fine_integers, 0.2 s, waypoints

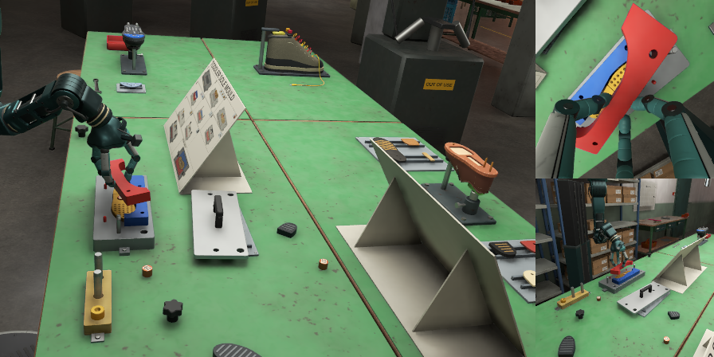R 284 -204 118, 8 -8 -99, -98 18 -10, 29, tips 0 -31 153, 16 9 149, -16 9 149. Base. Camera -257 -1307 746, 62 65 -44, 75 -65 11
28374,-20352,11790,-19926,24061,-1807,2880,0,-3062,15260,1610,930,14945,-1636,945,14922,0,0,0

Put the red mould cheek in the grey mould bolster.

27220,-18501,10976,-18228,25447,-857,1366,0,-77,13778,1212,-669,14343,-1209,-671,14335,3,0,-2
